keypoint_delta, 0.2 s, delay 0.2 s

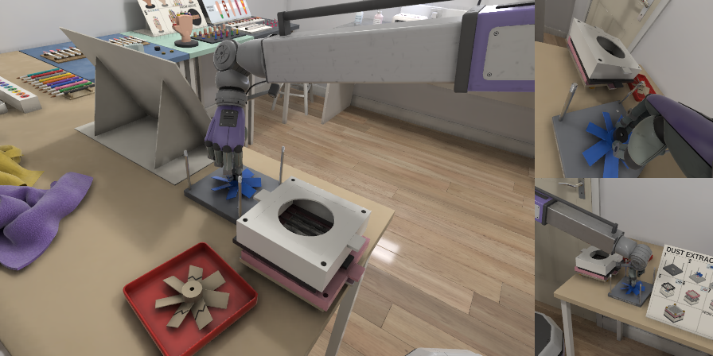R -50 399 576, 1 100 1, -7 1 -100, 17, tips 15 30 121, 24 62 123, 5 62 123, -8 30 72, -17 30 63. Base. Camera 1216, 3 58 81, 100 -5 0

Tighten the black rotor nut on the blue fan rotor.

R501500500513500476484500523t504526489i498488497m500486494r500498494l501500496 B500500500
